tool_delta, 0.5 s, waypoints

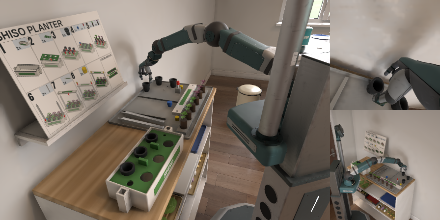R -133 497 1219, 0 100 0, -71 0 70, 40, tips 15 9 124, 15 85 125, 6 44 74. Base. Camera 1438, -2 51 86, 100 4 0

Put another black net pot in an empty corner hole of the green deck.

R500501519500500500495t500505500i500495500m500500500 B500500500
